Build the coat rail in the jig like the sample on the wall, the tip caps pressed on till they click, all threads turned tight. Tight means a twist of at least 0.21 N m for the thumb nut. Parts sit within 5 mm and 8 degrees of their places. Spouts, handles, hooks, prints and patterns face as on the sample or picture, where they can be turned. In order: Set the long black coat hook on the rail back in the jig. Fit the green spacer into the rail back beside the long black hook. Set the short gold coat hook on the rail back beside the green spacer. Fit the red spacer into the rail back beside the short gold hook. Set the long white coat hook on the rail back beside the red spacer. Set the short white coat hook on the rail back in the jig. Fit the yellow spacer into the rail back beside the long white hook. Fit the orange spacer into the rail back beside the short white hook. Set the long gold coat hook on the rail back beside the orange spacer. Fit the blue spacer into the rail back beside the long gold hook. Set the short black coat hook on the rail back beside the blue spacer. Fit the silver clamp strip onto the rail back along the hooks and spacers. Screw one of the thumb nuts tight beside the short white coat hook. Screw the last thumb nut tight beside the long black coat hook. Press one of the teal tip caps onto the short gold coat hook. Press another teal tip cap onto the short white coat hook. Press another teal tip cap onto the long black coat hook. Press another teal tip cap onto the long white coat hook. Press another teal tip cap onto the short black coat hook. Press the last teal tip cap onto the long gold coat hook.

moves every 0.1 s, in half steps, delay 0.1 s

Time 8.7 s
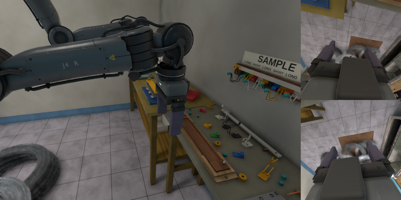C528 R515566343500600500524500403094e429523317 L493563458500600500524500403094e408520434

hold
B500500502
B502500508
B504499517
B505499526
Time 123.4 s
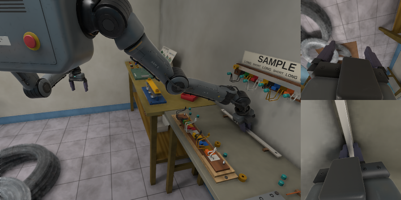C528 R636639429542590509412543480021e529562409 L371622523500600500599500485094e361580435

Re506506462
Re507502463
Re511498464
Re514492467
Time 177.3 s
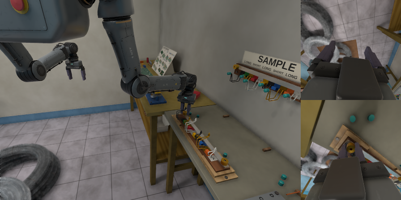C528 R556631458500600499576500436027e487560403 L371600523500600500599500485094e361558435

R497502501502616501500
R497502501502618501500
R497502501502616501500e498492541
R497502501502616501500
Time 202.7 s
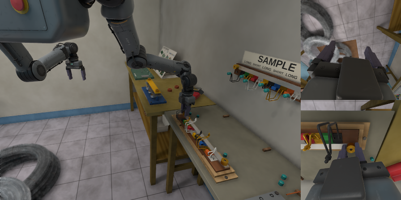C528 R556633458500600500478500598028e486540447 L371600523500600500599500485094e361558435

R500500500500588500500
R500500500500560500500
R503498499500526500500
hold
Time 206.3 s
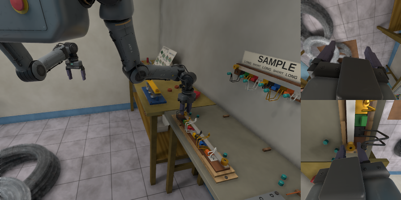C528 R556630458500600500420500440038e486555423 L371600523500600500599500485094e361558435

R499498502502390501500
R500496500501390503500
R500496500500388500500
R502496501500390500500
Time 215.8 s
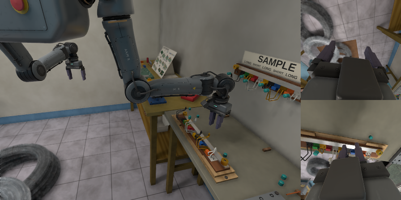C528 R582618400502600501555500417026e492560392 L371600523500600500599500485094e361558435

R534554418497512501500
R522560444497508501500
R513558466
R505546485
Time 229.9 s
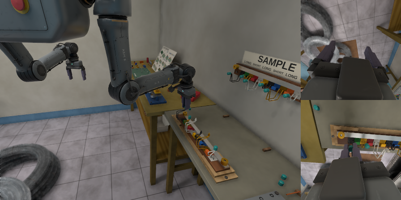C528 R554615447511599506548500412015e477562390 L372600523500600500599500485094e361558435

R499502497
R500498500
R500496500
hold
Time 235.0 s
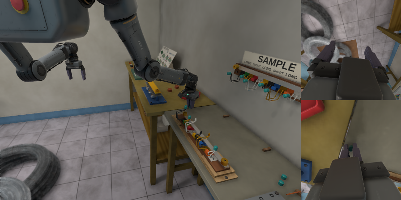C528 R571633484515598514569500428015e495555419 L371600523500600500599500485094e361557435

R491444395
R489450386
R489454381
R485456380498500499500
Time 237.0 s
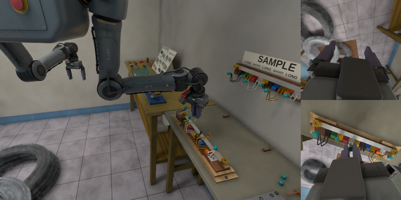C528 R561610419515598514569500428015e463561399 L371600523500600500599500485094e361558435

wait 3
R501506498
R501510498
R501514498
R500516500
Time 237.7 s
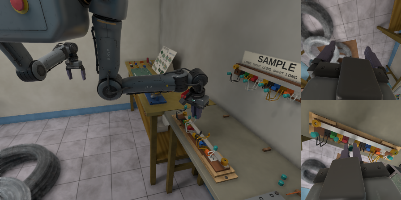C528 R561612419515598514569500428015e463561399 L371600523500600500599500485094e361558435

R498516499
R494516498
R492518498e495500503
R490522497e497500503
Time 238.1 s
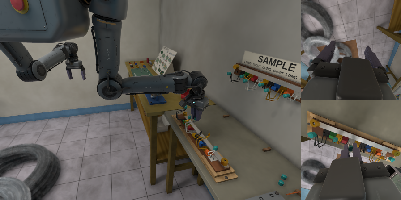C528 R561614419516598515570500428015e462561400 L371600523500600500599500485094e361557435

R490522497e499500502
hold
hold
hold
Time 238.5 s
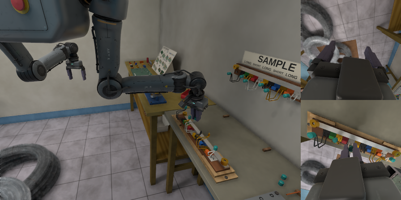C528 R561614419516598515569499428015e462561400 L372600523500600500599500485094e361558435

R492512498
R496506499
R500500500
R502496501
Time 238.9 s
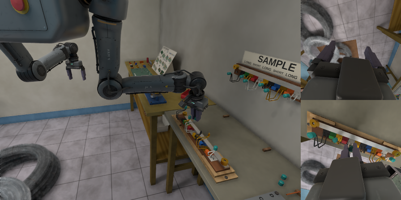C528 R561614419516598514569500428015e463561400 L371600523500600500599500485094e361558435

hold
hold
hold
R500496500498500499511
hold
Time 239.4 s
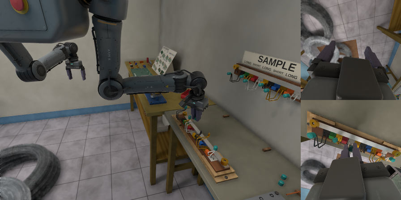C528 R561614419515598514569500428015e463561399 L371600523500600500599500485094e361558435

hold
hold
hold
hold
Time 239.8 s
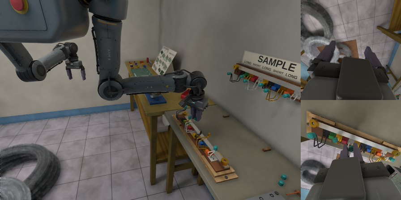C528 R561614419516598514569499428026e463561398 L371600523500600500599500485094e361558435

R498494499
R497482497
R501476490500502500500
R508476480500504500500
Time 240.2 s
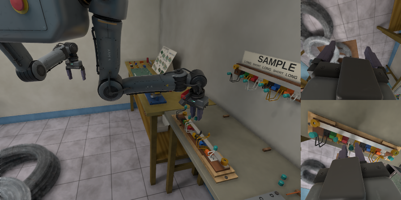C528 R561611418516598514569499428026e463561397 L371600523500600500599500485094e361558435

R525484460501508498500
R547496437501514496500
R564510421501518496500
R574518410501520496500
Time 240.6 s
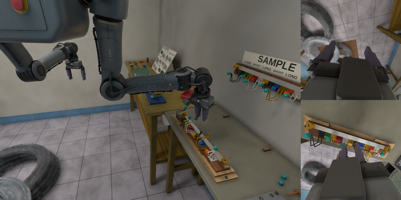C528 R568609407518597513563498422026e470562401 L371600523500600500599500485094e361558435

R577522407501522496500
R578522409501520496500
R572520418501518496500
R559516430501516496500
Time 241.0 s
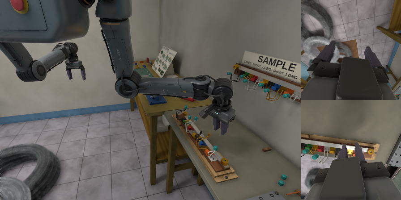C528 R585614387523597511551498414026e487560403 L371600523500600500599500485094e361558435

R543512450501512496500
R528508469
R515504484499504497500
hold
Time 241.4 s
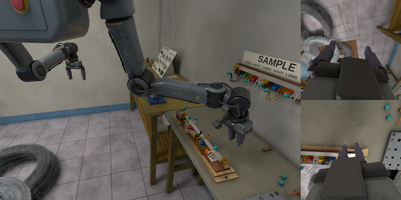C528 R594616378525596511544498410026e495559402 L371600523500600500599500485094e361558435

R498502499500500500500
hold
hold
R500498500 L500502500
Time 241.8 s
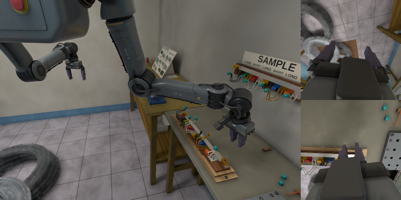C528 R594616377526596510544498410026e495559402 L371600523500600500599500485094e361558435

R500498500e503506503 L500506500e500506500
Re504514501 L500514500e500516500
R502498501e501524496 L500522500e500522500
Re500530494 L500528500e500528500
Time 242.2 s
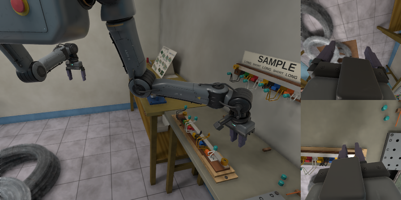C528 R594616378526596511544498410026e495562402 L371602523500600500599500485094e361561435

Re499534491 L500532500e500532500
Re499538491 L500534500e500536500
Re501540490 L500536500e500540500
Re503542490 L500538500e502540501
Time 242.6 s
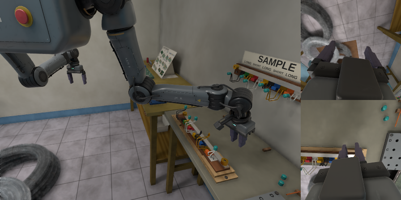C528 R594616377526596510544498410026e495570400 L371610523500600500599500485094e361568435

Re504540489 L500538500e502540501
Re504536489 L500536500e500536500
R500500500e503532490 L500532500e500532500
R500502500e502528492 L500528500e500528500
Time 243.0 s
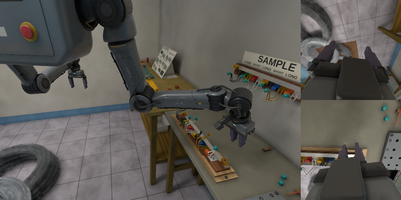C528 R594616377526596510544498410026e495578398 L371618523500600500599500485094e361577435

Re502522492 L500522500e500522500
L500514500e500514500
L500508500
hold
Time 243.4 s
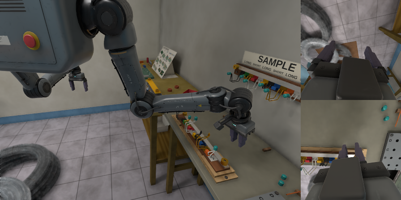C528 R594616377526596510544498410026e496582397 L371622523500600500599500485094e361580435

hold
hold
R507506492500502500500
R519510479500504500500
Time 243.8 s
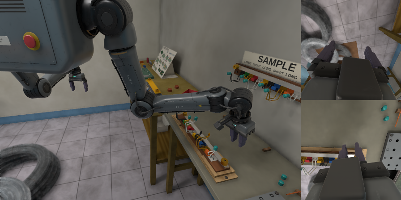C528 R594617377526596510543498410026e496581397 L371622523500600500599500485094e361580435

R537512461501508498500
R555512444503512499500
R570518430503514497500
R579524422501516496500
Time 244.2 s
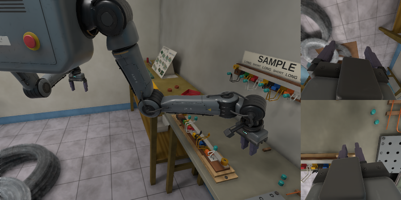C528 R606620365528596510536499407026e508577395 L371622523500600500599500485094e361580435

R579532422501516496500
R574538429501514496500
R562544448501512496500
R546544466501508498500
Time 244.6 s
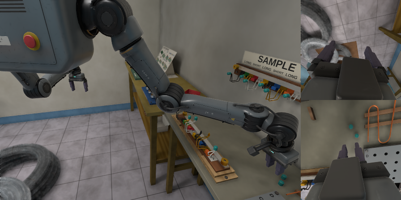C528 R622628350531595508526500403026e525567387 L371622523500600500599500485094e361580435

R526538483
R514526494
R504514499
hold
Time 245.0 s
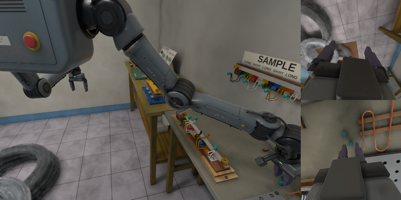C528 R626634348531595508524500403026e530563383 L371622523500600500599500485094e361580435

hold
hold
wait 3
R504508501501502498500
R508516502
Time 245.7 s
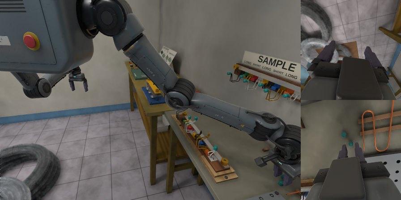C528 R626635348532595508524500403026e530563383 L371622523500600500599500485094e361580435

R510520503
R510522501
R506522500
R504516501500500500474
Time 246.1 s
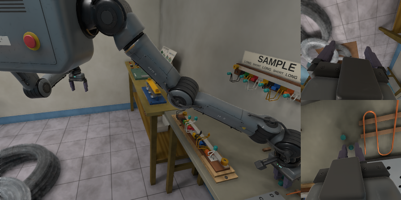C528 R628639349532595508523500403026e533560381 L371622523500600500599500485094e361580435

hold
R502502501
hold
R500500500
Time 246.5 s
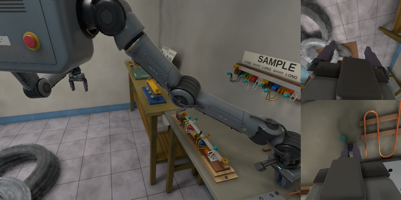C528 R629641349532595508523500403015e533560380 L371622523500600500599500485094e361580435

hold
hold
R500492500
R497486501
R488486511500502500500
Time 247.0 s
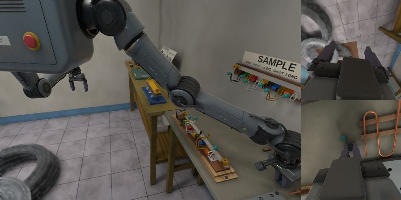C528 R628639349532594508523500403015e533561381 L371622523500600500599500485094e361580435

R476486524499506502500
R457482543501512503500
R441478561501518503500
R429474574501520503500
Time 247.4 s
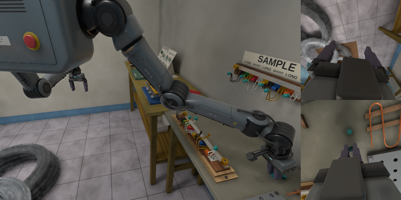C528 R620635357531595505515500401015e522570392 L371622523500600500599500485094e361580435

R425472581503522505500
R422472583503522505500
R423472581501522503500
R419474578501524503500
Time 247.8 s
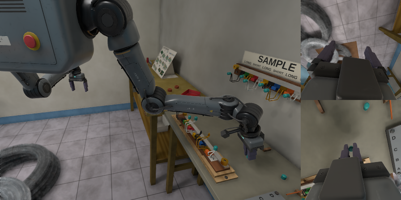C528 R603628376530595501498502400015e502579399 L371622523500600500599500485094e361580435

R418474575501526503500
R417472571499526502500
R417472566499528502500
R415474559498530499500
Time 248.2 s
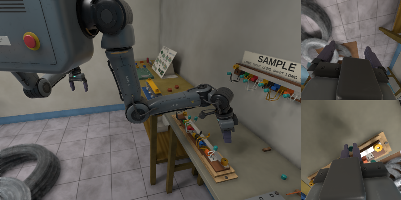C528 R585621392529595495478502403015e487583384 L371622523500600500599500485094e361580435

R415478551499530497500
R426486538498526499500
R439492527498520499500e541456402
R461500517498514499500e528470444
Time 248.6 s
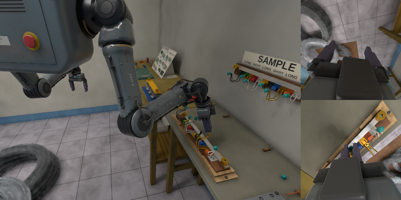C528 R568617401530595488459501409015e492575355 L371622523500600500599500485094e361580435

R476506509498508499500e514484475
R491504503498504499500e505492491
Re503498497
hold
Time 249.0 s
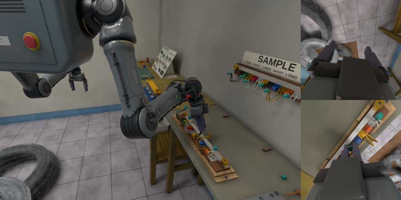C528 R565618403530594486456500410015e494573352 L371622523500600500599500485094e361580435

hold
hold
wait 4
R498506499
R499510497
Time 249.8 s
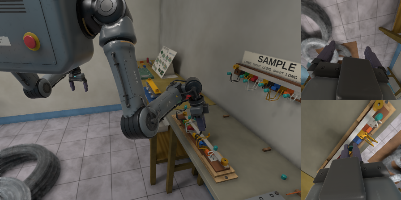C528 R565618403530594486456500410015e494573352 L371622523500600500599500485094e361580435

R499514497
R498516499
R498518499
R496516501
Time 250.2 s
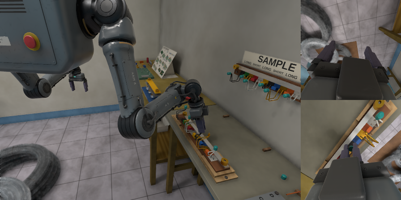C528 R565621402530594486456500410015e491575355 L371622523500600500599500485094e361580435

R492520500
R490524499
hold
R492518498499500504500
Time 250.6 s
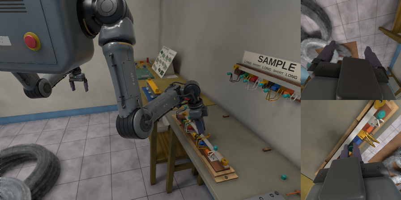C528 R565622403531594486456501410016e489576355 L372623523500600500599500485094e361580435

hold
hold
R494512498
R496506499
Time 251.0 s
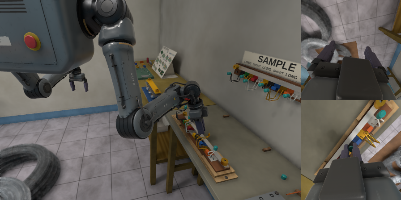C528 R565622403530594485456500410015e490576355 L371623523500600500599500485094e361580435

R500502500
R502498501
hold
hold
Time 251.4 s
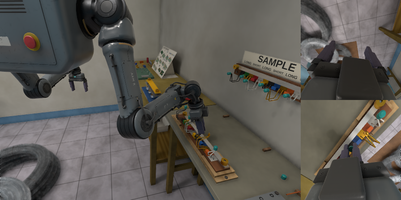C528 R565622403529594485456500410015e491576355 L371622523500600500599500485094e361580435

hold
R500498500500500500511
hold
hold
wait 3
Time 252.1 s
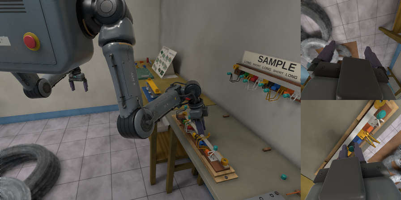C528 R565622403530594485456500410026e491575355 L371622523500600500599500485094e361580435

R497494501 L500500500
R493484502
R496474501501504498500
R502470501501510496500e527478475
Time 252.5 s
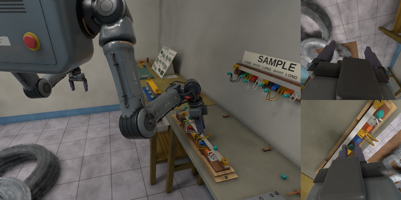C528 R564619403530594485455500411026e495572351 L371622523500600500599500485094e361580435

R516474497504522493500e526484485
R533482489508538488500e520492498
R550488482512552483500e522496509
R561492479515564478500e517504518
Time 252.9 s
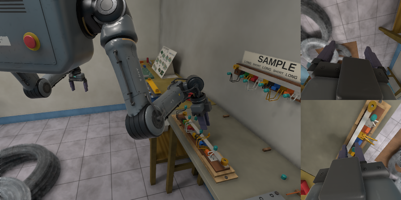C528 R571614401534592481433510427026e500570350 L371622523500600500599500485094e361580435

R569496473520568477500
R568500469524566476500
R568502463526566477500e478536564
R567504458530564478500e466546596
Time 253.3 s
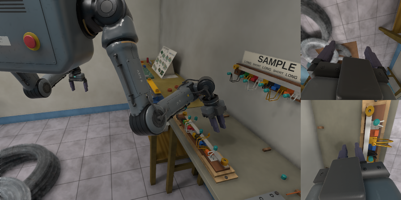C528 R586614394539590479410533472026e499575360 L371622523500600500599500485094e361580435

R567508452533562481500e467548632
R564512449536558484500e482532653
R561514444538558485500e506510650
R561516439538558487500
